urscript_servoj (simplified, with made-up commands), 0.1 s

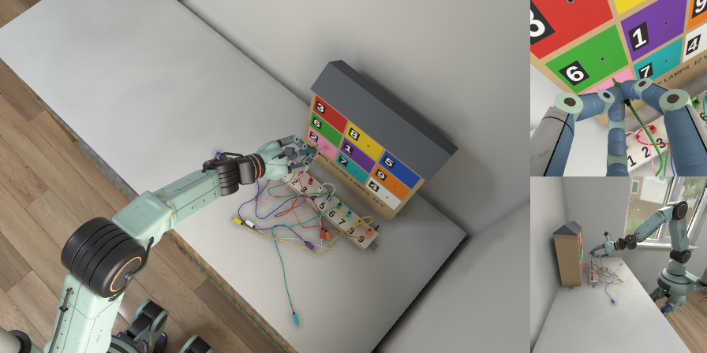R joints 1 19 102 -125 29 -82, 674 -110 216, 83 -41 -38, -55 -47 -69, 1, tips 0 -3 144, 11 4 146, -10 3 146. Torso joints 166. Base. Camera 191 -310 1284, 32 21 -92, 58 -81 1
servoj([0.0152, 0.3352, 1.7791, -2.1884, 0.5076, -1.4359])
rq_move(254)
set_thumb([0.000, -0.003, 0.144])
set_index([0.011, 0.004, 0.146])
set_middle([-0.010, 0.003, 0.146])
set_torso([0.166])
set_base([0.000, 0.000, 0.0000])

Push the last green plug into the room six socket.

servoj([0.0192, 0.4057, 1.6849, -2.1888, 0.5203, -1.4443])
rq_move(242)
set_thumb([0.000, 0.006, 0.139])
set_index([-0.012, -0.005, 0.131])
set_middle([0.014, -0.005, 0.131])
set_base([0.000, 0.000, -0.0001])
